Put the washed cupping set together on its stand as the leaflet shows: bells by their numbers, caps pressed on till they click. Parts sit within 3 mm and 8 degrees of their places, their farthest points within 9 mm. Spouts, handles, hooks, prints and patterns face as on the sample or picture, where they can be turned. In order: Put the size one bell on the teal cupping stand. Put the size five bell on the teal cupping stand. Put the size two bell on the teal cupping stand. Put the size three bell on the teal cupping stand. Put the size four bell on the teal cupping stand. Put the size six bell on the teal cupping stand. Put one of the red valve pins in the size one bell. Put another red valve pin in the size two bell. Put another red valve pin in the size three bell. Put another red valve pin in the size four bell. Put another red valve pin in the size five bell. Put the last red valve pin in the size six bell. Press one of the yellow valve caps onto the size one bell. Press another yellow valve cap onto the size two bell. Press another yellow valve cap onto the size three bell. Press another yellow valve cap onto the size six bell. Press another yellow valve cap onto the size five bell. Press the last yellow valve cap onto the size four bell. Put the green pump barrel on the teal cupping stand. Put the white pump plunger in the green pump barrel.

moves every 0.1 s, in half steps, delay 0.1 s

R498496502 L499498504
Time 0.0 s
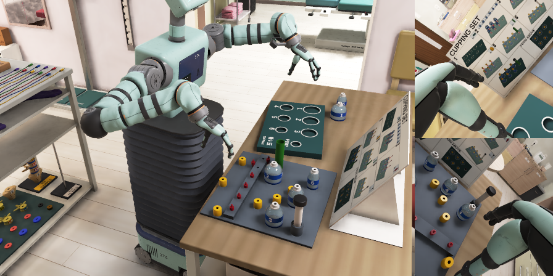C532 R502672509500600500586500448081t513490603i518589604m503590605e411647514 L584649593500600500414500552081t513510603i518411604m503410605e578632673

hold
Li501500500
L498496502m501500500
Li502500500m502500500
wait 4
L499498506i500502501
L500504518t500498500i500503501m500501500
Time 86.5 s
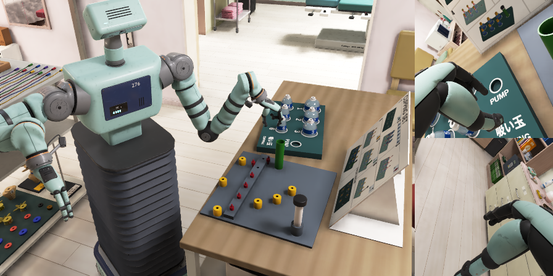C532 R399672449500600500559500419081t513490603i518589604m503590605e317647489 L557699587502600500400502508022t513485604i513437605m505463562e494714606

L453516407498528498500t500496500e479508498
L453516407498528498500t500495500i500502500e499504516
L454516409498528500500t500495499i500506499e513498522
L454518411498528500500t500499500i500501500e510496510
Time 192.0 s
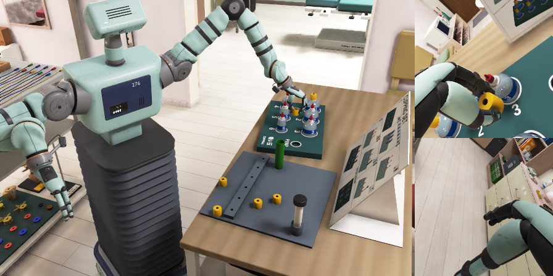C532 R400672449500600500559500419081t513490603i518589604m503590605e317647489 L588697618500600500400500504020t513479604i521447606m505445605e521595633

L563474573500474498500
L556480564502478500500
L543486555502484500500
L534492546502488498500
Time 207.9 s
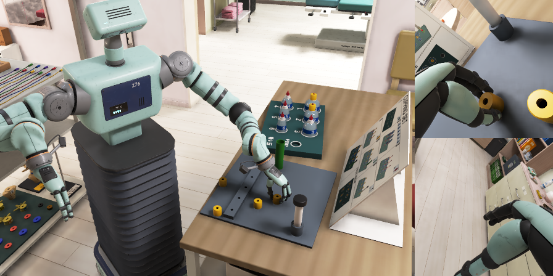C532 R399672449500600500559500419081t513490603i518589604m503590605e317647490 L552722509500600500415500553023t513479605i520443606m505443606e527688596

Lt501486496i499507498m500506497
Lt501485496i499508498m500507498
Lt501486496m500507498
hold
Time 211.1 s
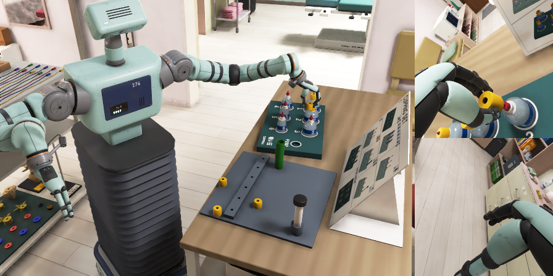C532 R400672449500600500559500419081t513490603i518589604m503590605e317647489 L598689611499600501400499495021t513477604i520444605m505444605e524673655

L504518511
L499510504
L498502502
hold
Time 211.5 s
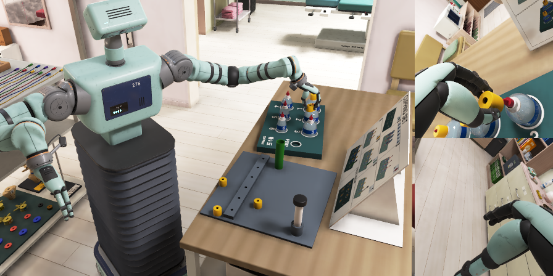C532 R400672449500600500559500419081t513490603i518589604m503590605e317647489 L600693614500600501400500493021t513477604i520444605m505444605e522675656

hold
hold
hold
L498496498
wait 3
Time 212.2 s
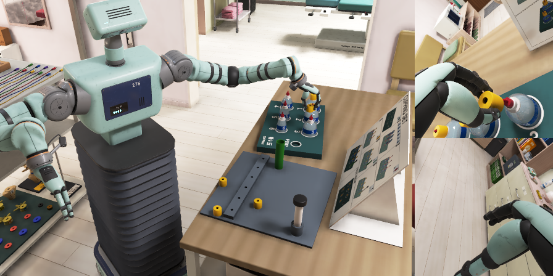C532 R400672449500600500559500419081t513490603i518589604m503590605e317647489 L600693614500600501400500493021t513477604i520444605m505444605e522675656

L505504493500500498500
L512514487497500496500
L508520490497500496500
L502522498497500496500
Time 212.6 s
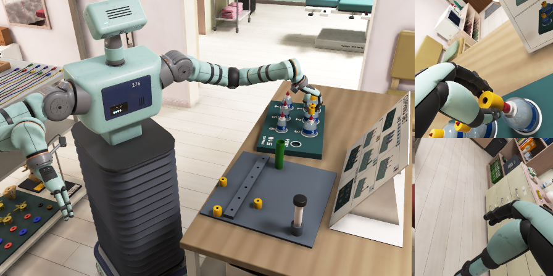C532 R400672449500600500559500419081t513490603i518589604m503590605e317647489 L601696612501600500400501493021t513477604i520444605m505444605e522676655

L498520502
L496518503500500498500
L496516501
L498514500
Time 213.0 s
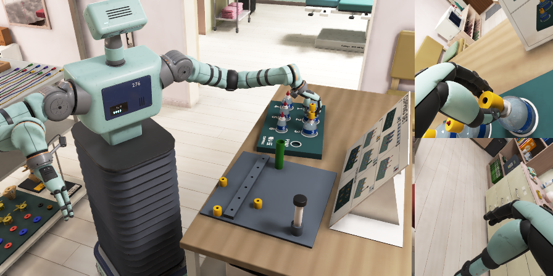C532 R400672449500600500559500419081t513490603i518589604m503590605e317647489 L601700612503600499400503493021t513477604i520444605m505444605e521679655

L500514500
L498514500
hold
L498500502
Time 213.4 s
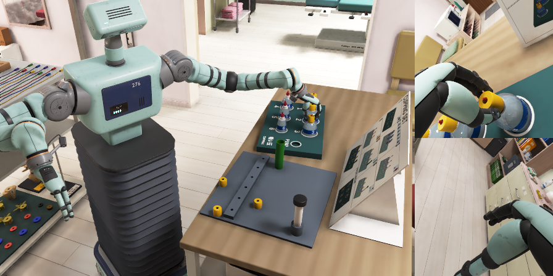C532 R400672449500600500559500419081t513490603i518589604m503590605e317647489 L601704612503600499400503493021t513477604i520444605m505444605e520680654

hold
hold
Lt501484495i499510497m500509496
Lt502475491i498514496m500513495
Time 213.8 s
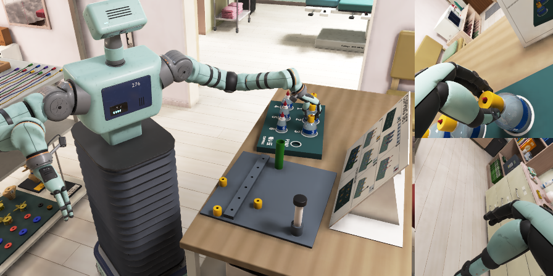C532 R400672449500600500559500419081t513490603i518589604m503590605e317647489 L601704612503600499400503493021t513477604i520444605m505444605e519681654

L498502500t503472489i498515495m499514494
L498508500t503471488i498515495m499514494
L498510502
L498514502
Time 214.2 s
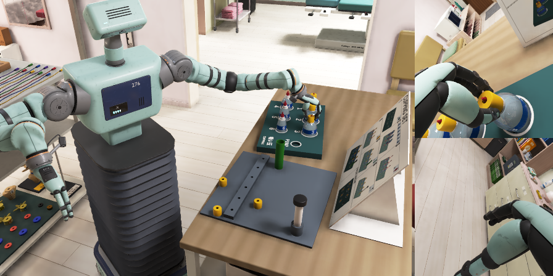C532 R399672449500600500559500419081t513490603i518589604m503590605e317647489 L601705612503600499400503493019t512476604i521444605m505445605e519681654

L500516502
L500516502
L500518502
L500520502
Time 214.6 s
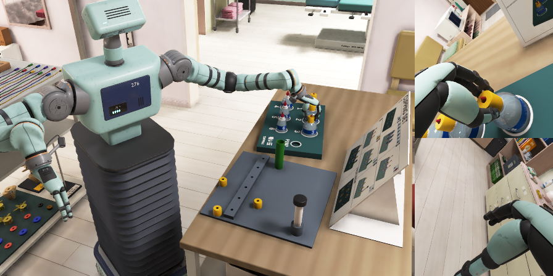C532 R399672449500600500559500419081t513490603i518589604m503590605e317647489 L601705611504600499400504493019t512476604i521444605m505445605e519681654

hold
hold
L501510504t504476491i497513496m500512496
L501502504t503479493i497511497m500510497
L501496504t503481494i498510497m500509497
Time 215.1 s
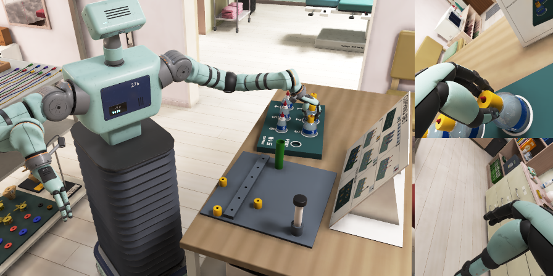C532 R399672449500600500559500419081t513490603i518589604m503590605e317647489 L601705611504600499400504493019t512476604i521444605m504444605e519681654

L500490502t502482494
L500486502t502483495i499509498m501508497
L498486502t502484495
Li498508498m500507498
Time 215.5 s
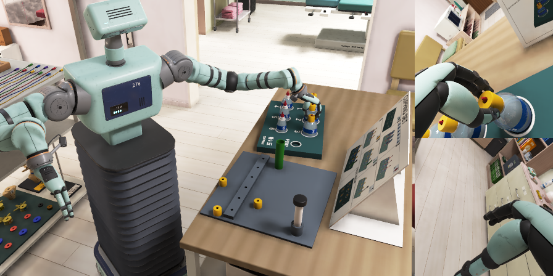C532 R400672449500600500559500419081t513490603i518589604m503590605e317647489 L602703612503600499400503493020t512477604i521444605m505444605e520680654

Lt501485496
hold
Lm500507497
Li499507498
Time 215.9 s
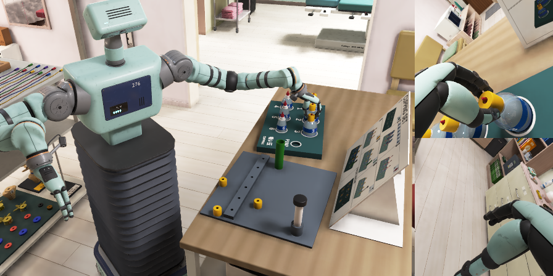C532 R400672449500600500559500419081t513490603i518589604m503590605e317647489 L602703612503600499400503493020t512477605i520444606m505444605e520680655

L498500500t501485496
L498504500
L498506502
Lt501489497i499505499m500505498
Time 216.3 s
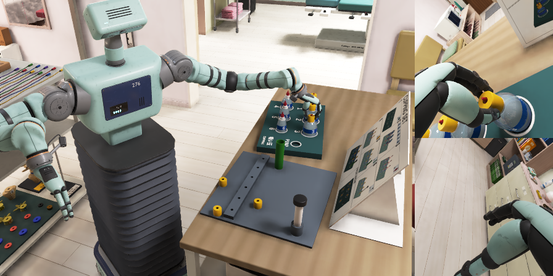C532 R400672449500600500559500419081t513490603i518589604m503590605e317647489 L602704612503600499400503493020t512477605i520444605m505444605e520680654

Lt500496499i500502499m500502499
L498498500t500501500i500499500m500499500
Lt500501500i500499500m500499500
Lt500502500i500498500m500498500
Lt500502500i500498500m500498500
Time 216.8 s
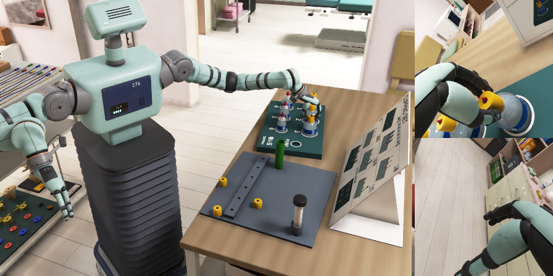C532 R400672449500600500559500419081t513490603i518589604m503590605e317647489 L602704612503600499400503493025t512479605i521442606m505442605e519681654

Lt500506500i500495500m500494500
Lt501506500i500494500m500494500
L498496500m500496500
Li499498500
hold
